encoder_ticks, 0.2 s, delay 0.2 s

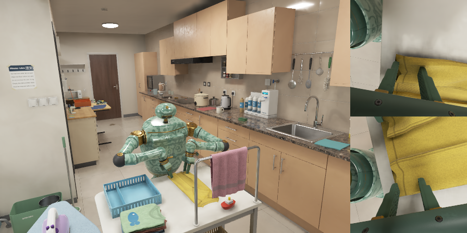R joints 95 42 -93 139 -128 83 -17, 348 -69 21, -1 33 -94, 100 2 -1, 36. L joints 82 36 -79 139 107 -107 45, 346 66 23, 0 -24 -97, 100 2 0, 36. Torso joints 196. Base. Camera 1767 -659 824, -89 40 -22, 42 91 -3
3126,2522,993,3632,588,2995,1856,36,2982,2453,1151,3626,3265,831,2557,36,196,0,0,2048

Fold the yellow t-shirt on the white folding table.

3125,2520,992,3633,584,2995,1859,36,2979,2452,1149,3623,3260,832,2555,36,196,0,0,2048
